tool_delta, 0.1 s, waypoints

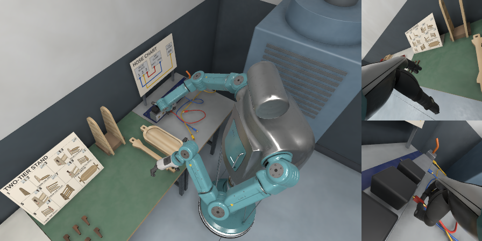R -77 1280 1079, -5 100 5, 61 -1 79, 2, tips 18 34 106, 18 58 108, 7 45 62. L -77 1029 493, 0 100 0, 99 0 14, 96, tips 15 12 123, 21 -106 124, 4 -106 125. Base. Camera 1315, 0 79 62, 100 0 0

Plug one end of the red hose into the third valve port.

R503500501500500500498t502519489i504480486m500500500 L500500500 B500500500
